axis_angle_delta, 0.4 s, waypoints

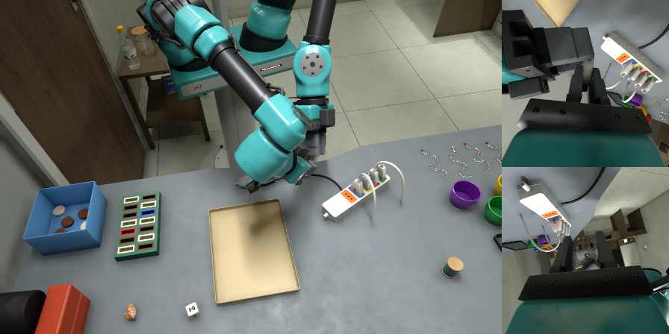R 748 -19 151, -29 61 -74, -95 -30 12, 35. L 741 12 183, 59 -20 -78, -33 82 -46, 13. Camera 1240 -261 799, -63 15 -76, 32 94 -8

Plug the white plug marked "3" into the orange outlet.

right position: 0.0 0.0 0.0; gripper: 6.8
left position: 0.0 0.0 0.0; gripper: 0.0
